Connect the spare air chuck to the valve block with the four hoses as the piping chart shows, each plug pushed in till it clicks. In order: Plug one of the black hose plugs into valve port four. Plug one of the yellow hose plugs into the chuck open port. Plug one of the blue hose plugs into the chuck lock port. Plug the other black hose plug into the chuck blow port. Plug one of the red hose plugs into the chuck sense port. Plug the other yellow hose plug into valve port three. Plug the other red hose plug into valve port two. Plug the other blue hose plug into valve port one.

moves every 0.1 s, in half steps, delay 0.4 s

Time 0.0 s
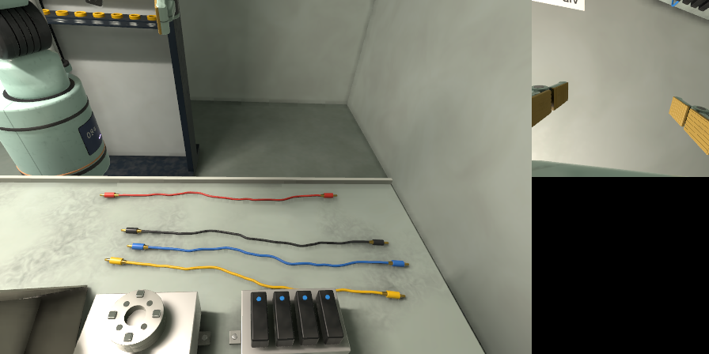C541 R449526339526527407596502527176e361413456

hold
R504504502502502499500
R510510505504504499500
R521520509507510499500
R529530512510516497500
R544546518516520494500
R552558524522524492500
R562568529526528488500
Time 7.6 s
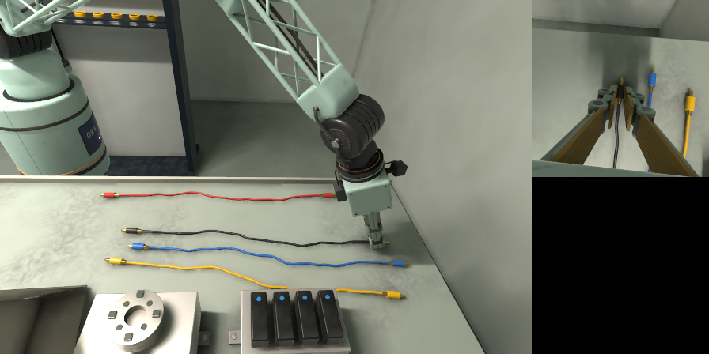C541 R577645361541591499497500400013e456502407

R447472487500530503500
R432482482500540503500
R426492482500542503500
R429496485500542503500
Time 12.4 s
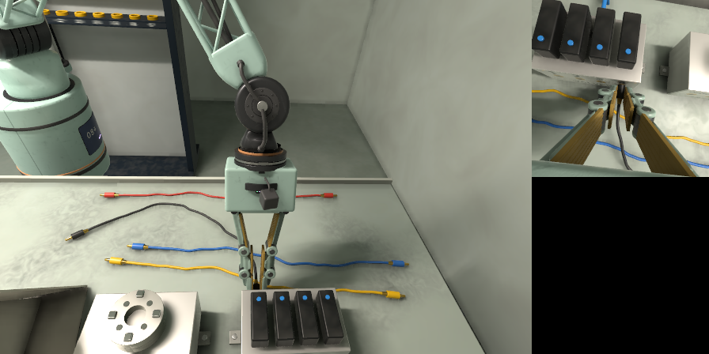C541 R504635324502592460400499494013e434473404

R500502497497500500500
R500502500
R498500501
R500490506
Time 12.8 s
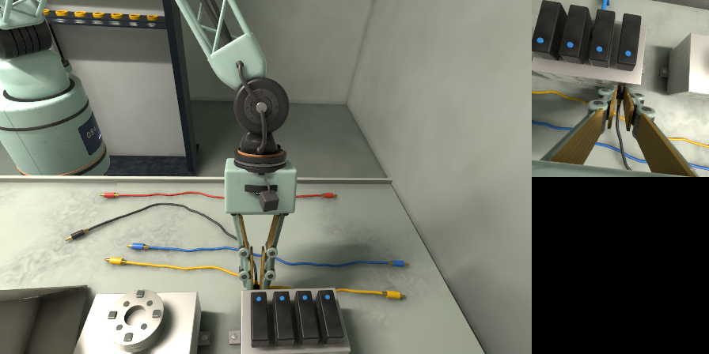C541 R504635324502592460400500494013e434473403

R498480513
R493470519500506500500
R483466520500512500500
R466470519500522500500
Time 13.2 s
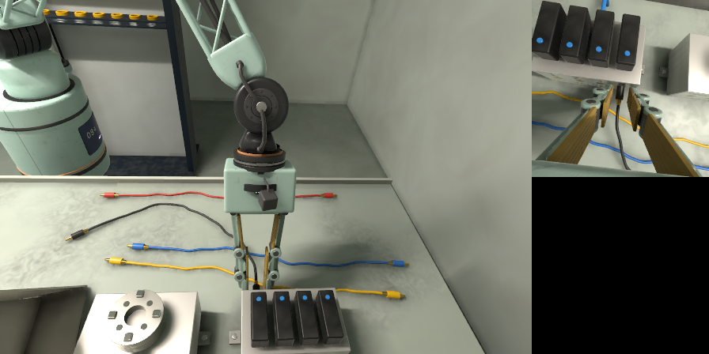C541 R504634324502591459400500495030e433472404

R448480519501534502500
R429490516501546502500
R417494514501556502500
R408498513503560503500
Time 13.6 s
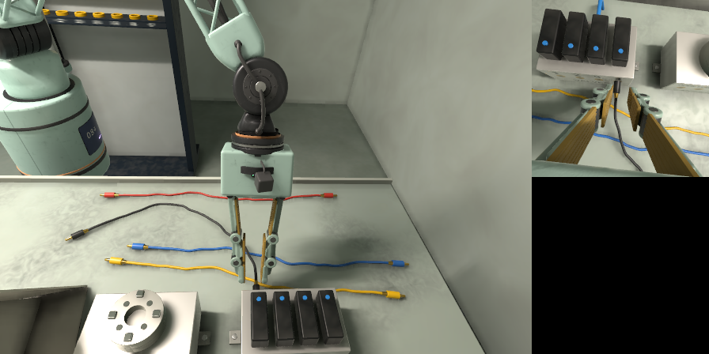C541 R501628328500591459400501501030e431468407

R407498514503562503500
R407496514503564503500
R404498514504564505500
R404498514504564505500
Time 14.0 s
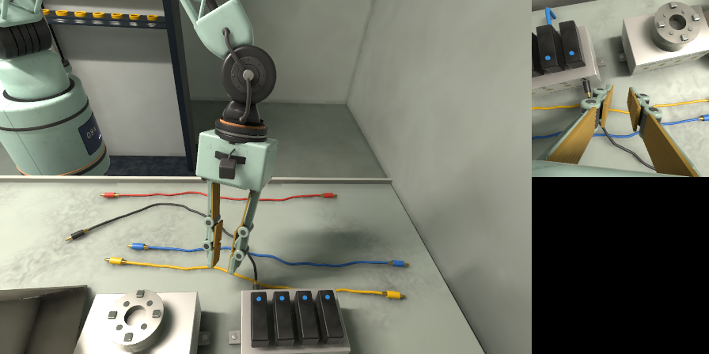C541 R483626332485591463409502541030e427463409

R407498514503562503500
R407498514503562503500
R407502514504562505500
R412504515504560505500
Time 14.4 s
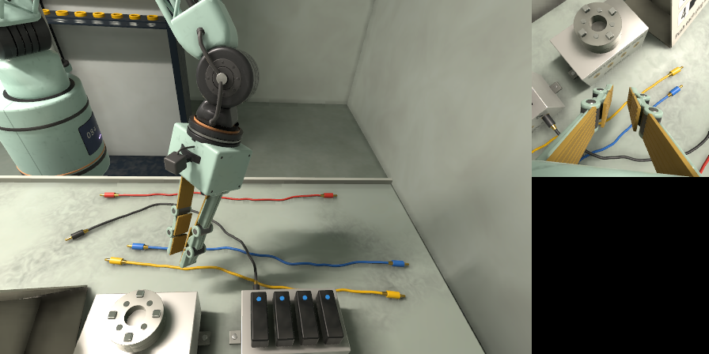C541 R462625336470592474437502578030e422461405

R420504514503556503500
R433506511503546503500
R446508507504536502500
R463508506504526502500
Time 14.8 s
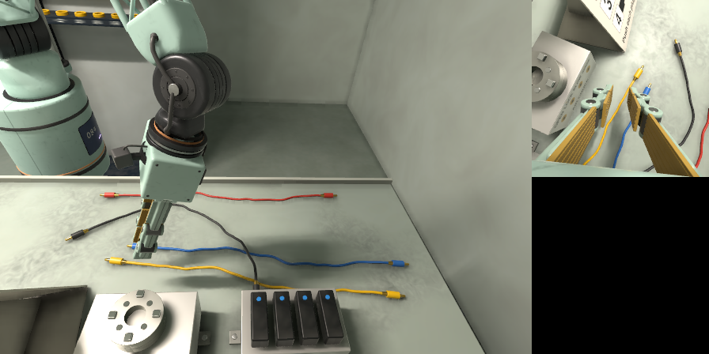C541 R443625339462592490478501597030e415459398

R477506504501518502500
R489504502
hold
hold
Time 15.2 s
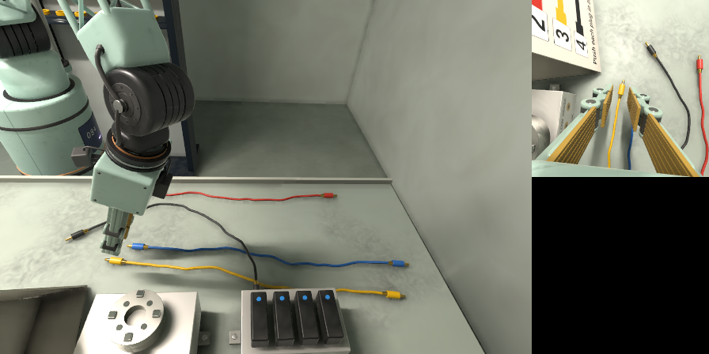C541 R431627341461592501504500600030e410458394

hold
R500514500
R500530500500502500500
R500548500
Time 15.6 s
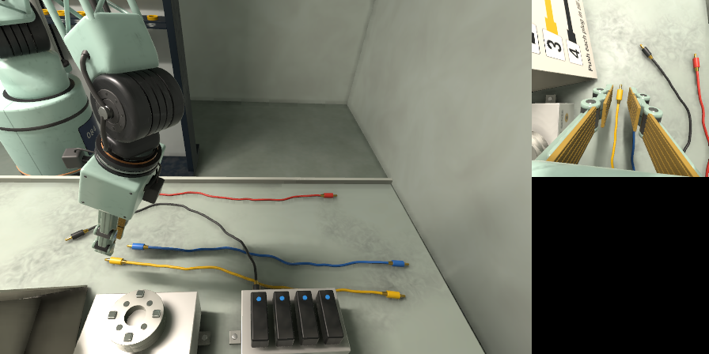C541 R429627341461592504509500600030e409459392

R500558500500502500500
R500556500
R500546500
R500530500
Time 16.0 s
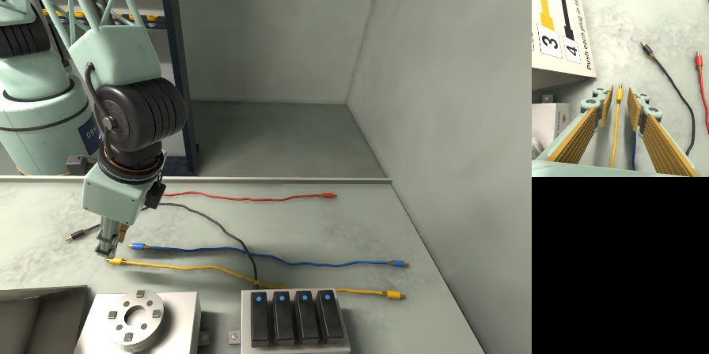C541 R429633341461592504510500599030e411463389

R500520500
hold
R500502500
hold
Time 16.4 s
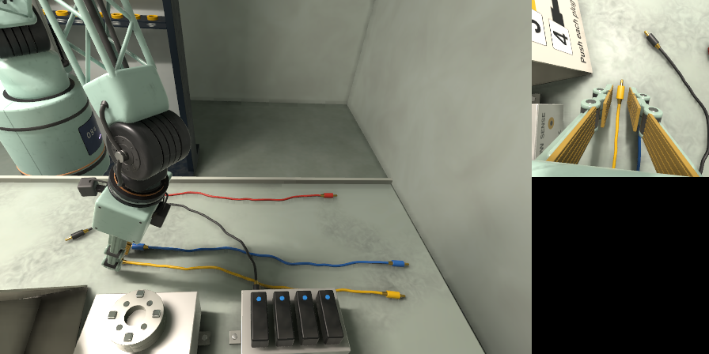C541 R429643341460592505511500599030e415469385

hold
R500500500500500500470
hold
hold
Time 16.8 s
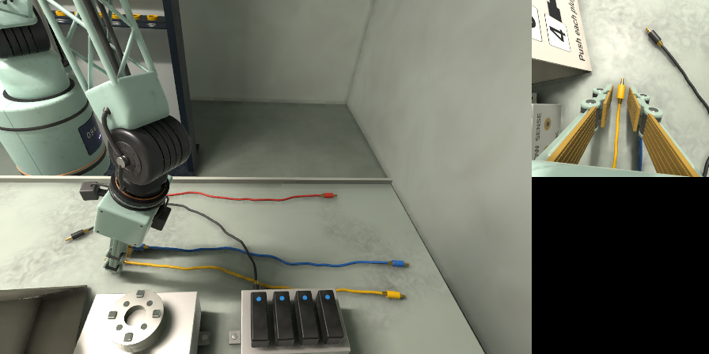C541 R429645341461592504511500599030e415470385

hold
R500498500
R500488500
R503474500500498500500
R510464499500486500500
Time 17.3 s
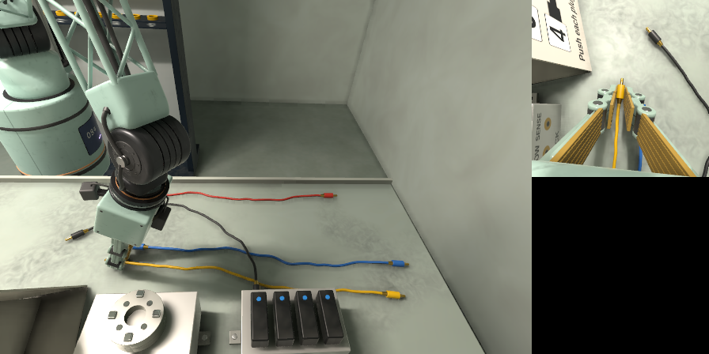C541 R429645341461592504511500599014e415470385

R520462499500474500500
R533470501498458501500
R543482500498444501500
R550492499498436501500
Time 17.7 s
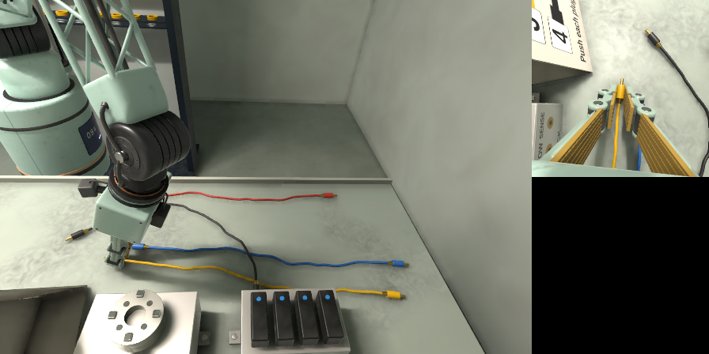C541 R430641341461592504509500600013e414466388

R550494497498434501500
R550496500499434498500
R550496499499434498500
R550496499500434497500
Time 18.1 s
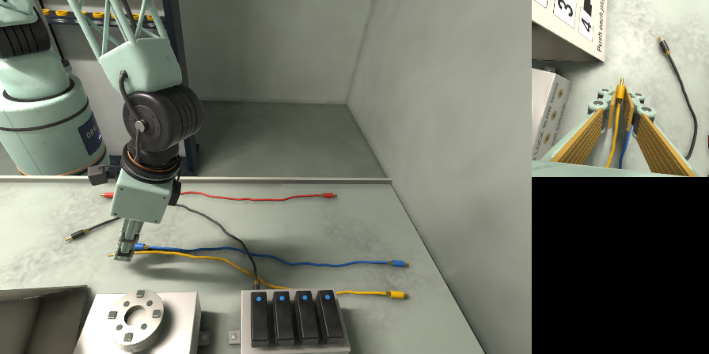C541 R437635341462592490474499597013e417462397

R551496498500434497500
R550494499500434497500
R551496498500434497500
R549498495500436497500
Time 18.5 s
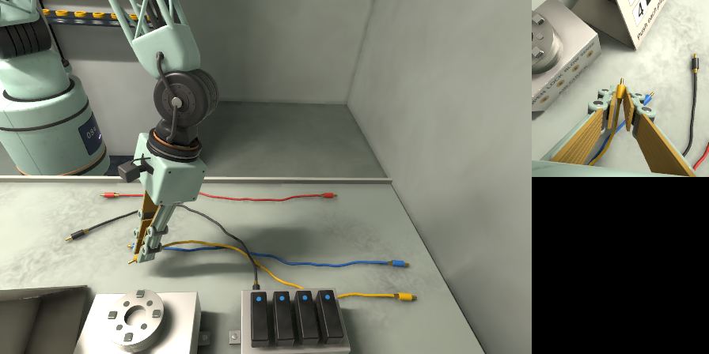C541 R448635341470592473430499572013e420459405

R549498492500440497500
R542500482500450497500
R535504470500464497500
R523508465502480496500
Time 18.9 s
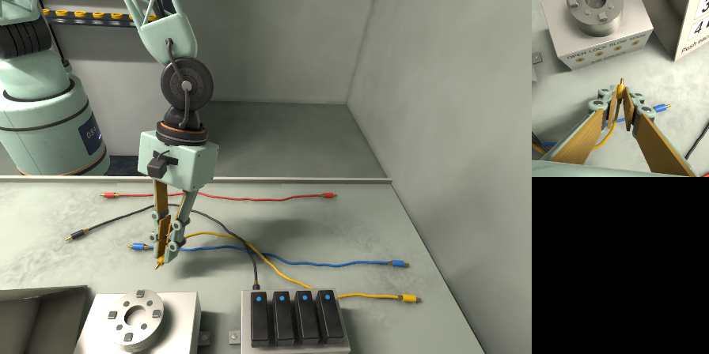C541 R459634340487592462404498529013e419456408

R512508468
R504504480
hold
hold
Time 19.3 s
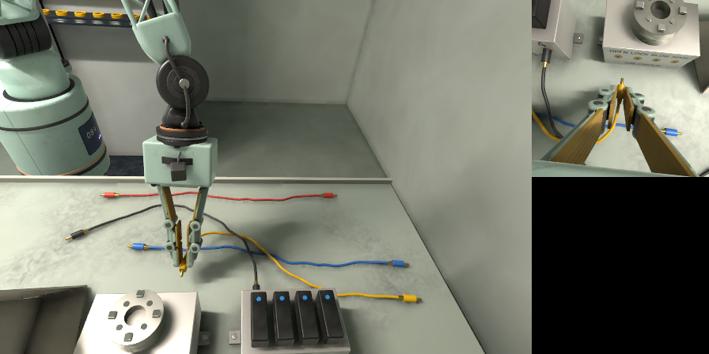C541 R467634336499592460400498498013e418456407

hold
hold
R500500494
R499500490
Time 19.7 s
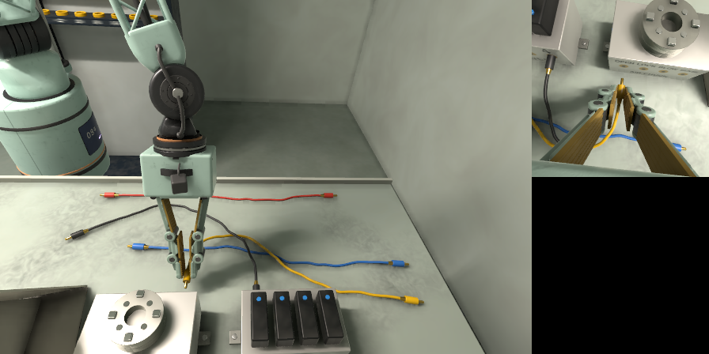C541 R468635332502592461400500495013e417457404

R501500489
R501500489
R501500489
R501500489
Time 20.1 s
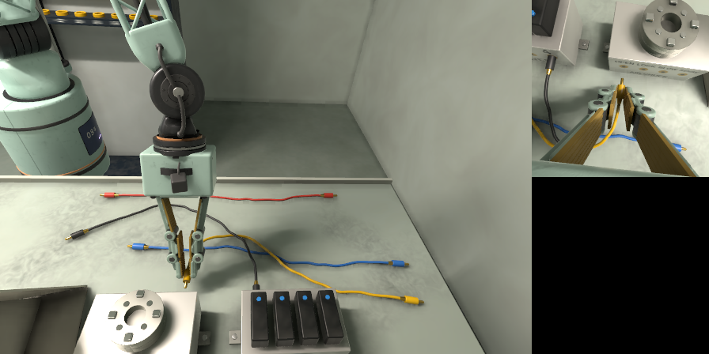C541 R469635331502592461400500495013e417458403

R502498490
R501500489
R501500489
R502500487
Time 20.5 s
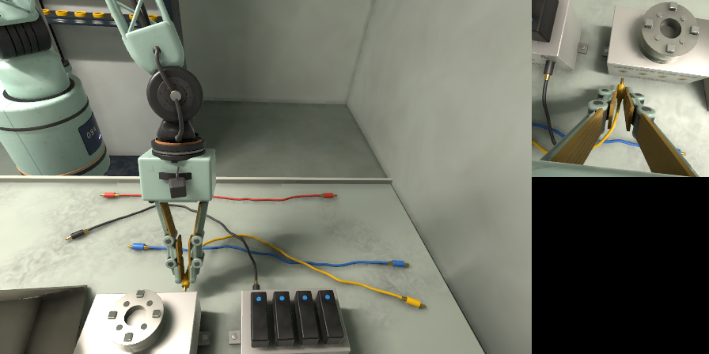C541 R469635329502592461400500495013e417458402

R502498487
R501500489
R501500489
R500500487
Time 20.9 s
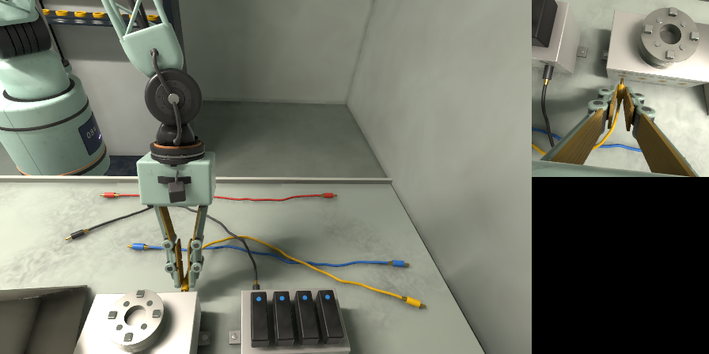C541 R469635327502592461400500495013e417459401

R501500486
R501498486
R501498483497498500500
R502500480
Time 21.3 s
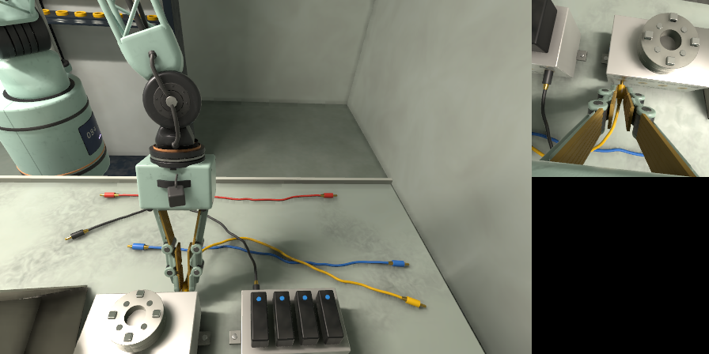C541 R469635324502592461400500495013e417460400

R503500482
hold
R502498487
hold
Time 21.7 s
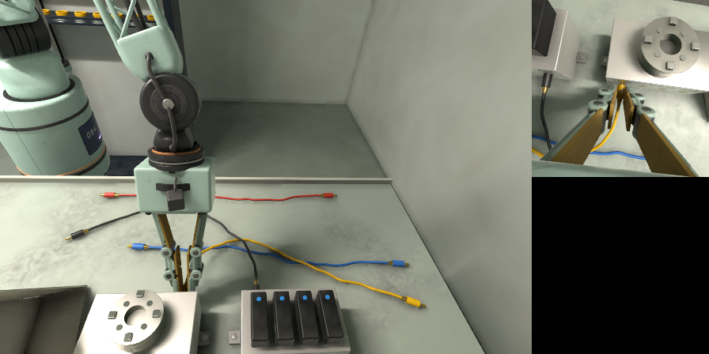C541 R469635323502592461400500494013e416460398

hold
R501498492497502500516
R502498496
R502498499
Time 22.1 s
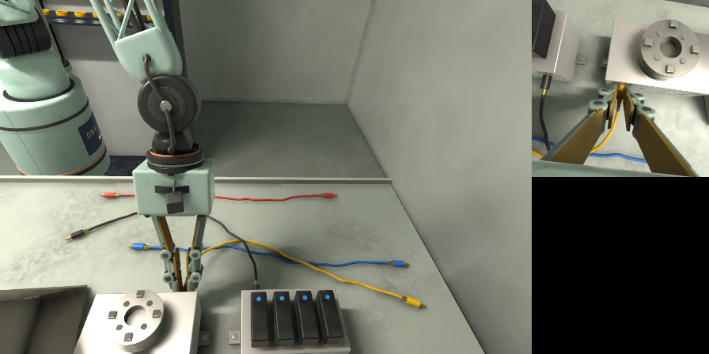C541 R469635322502592462400500494013e416460398

R501498502
R501488507
R500478513
R496468520500506500500
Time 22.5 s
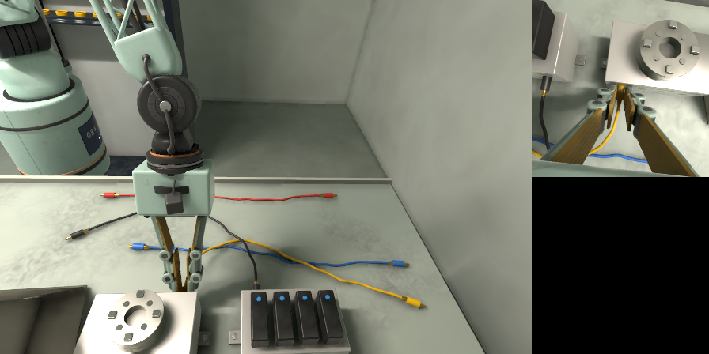C541 R469635322502592461400500496026e416460398

R488468523500514500500
R478472530500530500500
R469480532501546502500
R465490533501556502500
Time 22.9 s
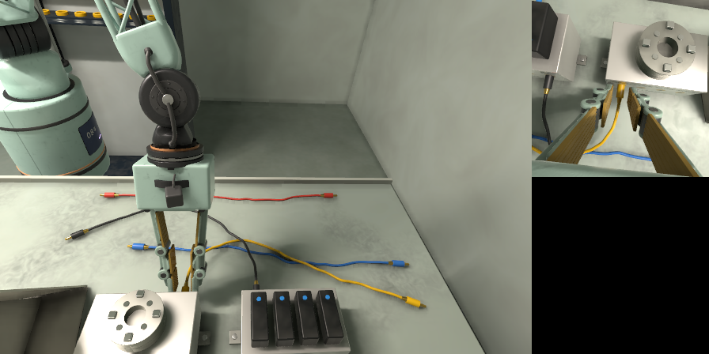C541 R469632324502592460400500496029e415457402

R461496534500562503500
R458498534501564504500
R459500532503564503500
R459500532503564503500
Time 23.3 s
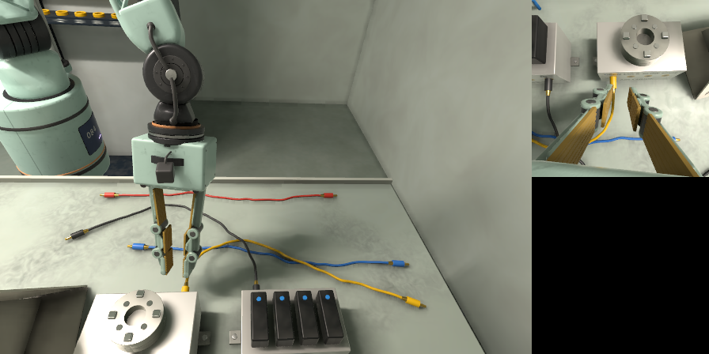C541 R464626330493592461402501522029e415454407

R459500532503564503500
R459500532503564503500
R459500532503564503500
R459502532503564503500
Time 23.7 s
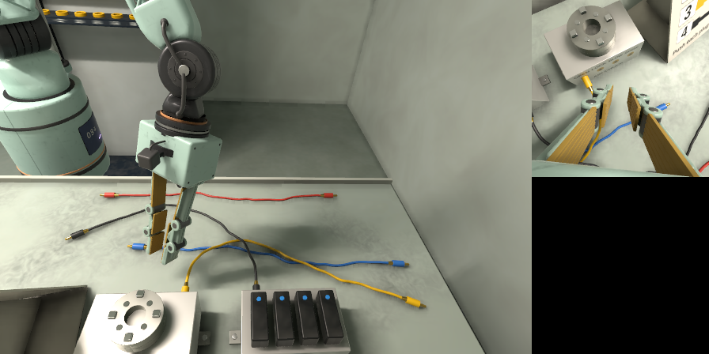C541 R455625338476592469423502564029e417455407

R461506531503562500500
R465508527503556500500
R470508523504546502500
R480508517504532502500
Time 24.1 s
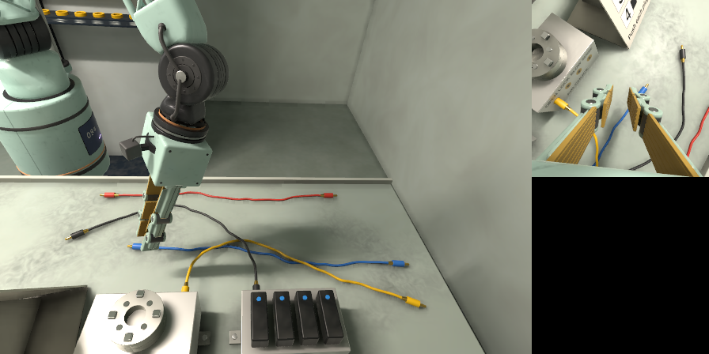C541 R446625345464592484461501592029e417456404

R487508509503522500500
hold
R498502501501504502500
hold
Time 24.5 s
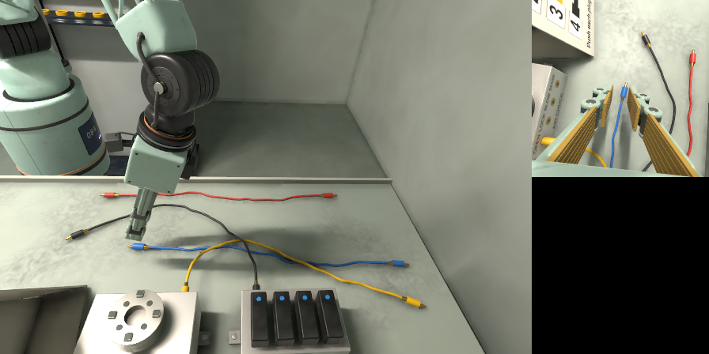C541 R439626351461592499498501600029e414457400

hold
R500514500500498500500
R500530500
R501550502500496500500
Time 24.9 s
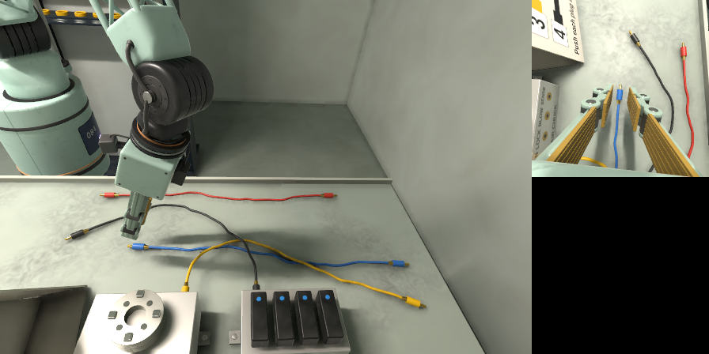C541 R438627352461592502506500600029e414458399

R501558502500496500500
R501556502500496500500
R502546499
R500530500
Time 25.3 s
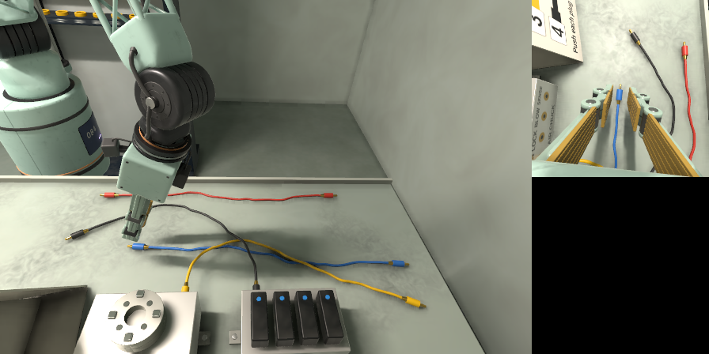C541 R438632351461592502505500600029e417462397

R500518500
R500508500
R500504500
hold
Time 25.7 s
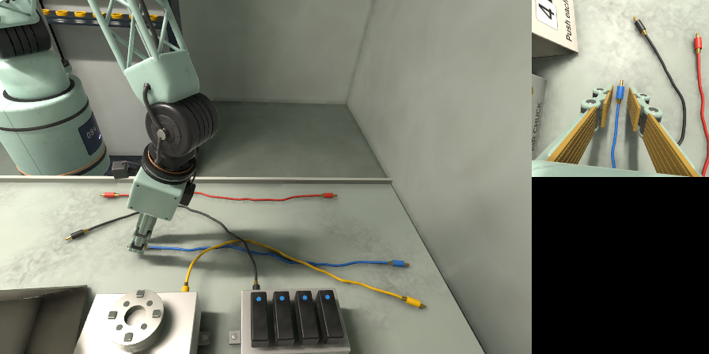C541 R438643352460592501502499600029e421468394

hold
R500500500500500500470
hold
hold
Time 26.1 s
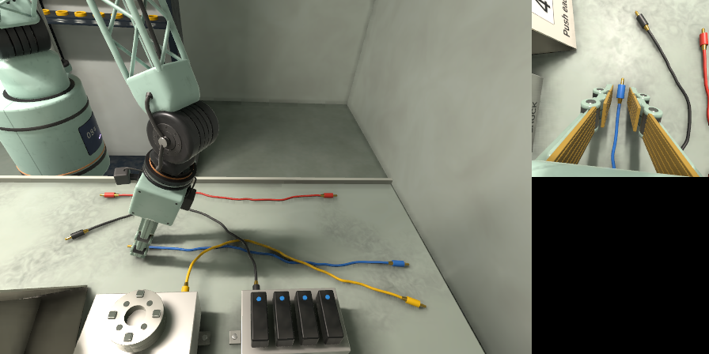C541 R438645352460592501502500600029e422469393

hold
hold
hold
R500494500
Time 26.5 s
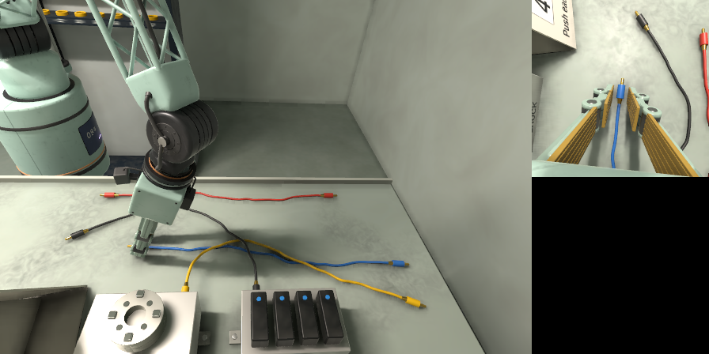C541 R438645352461592501502500600015e422469393

R500482500
R502470499500494500500
R506462495500482500500
R513466491500468500500
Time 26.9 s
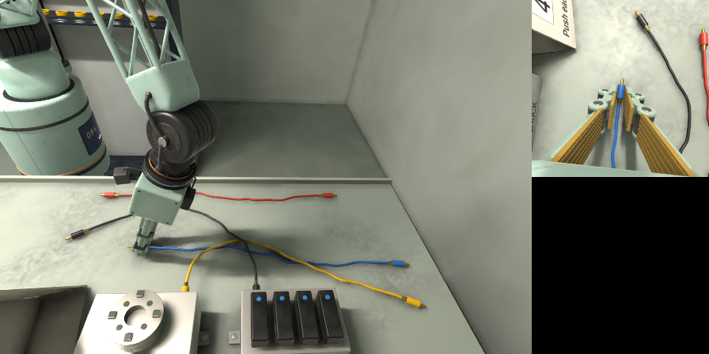C541 R438645352461592501502500600013e422469393

R520476486498452501500
R524486482498442501500
R524490482498440501500
R524494482497438500500
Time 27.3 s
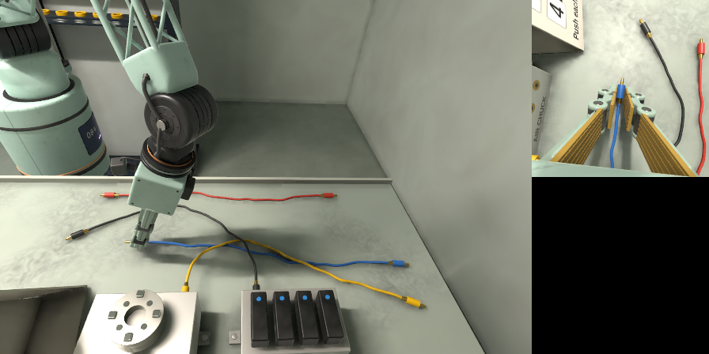C541 R440637351462592496489500599013e419463398

R524496482499436498500
R526496481499436498500
R526496481499438498500
R527496482499438498500
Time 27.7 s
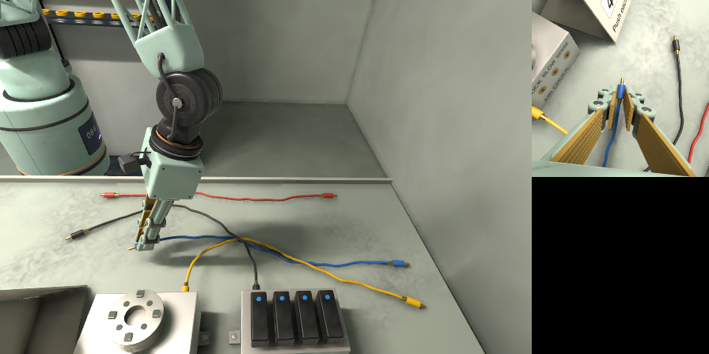C541 R445635347466592480447499585013e420460404

R525494483499436498500
R526496481499438498500
R526498475500438497500
R525502468500446497500
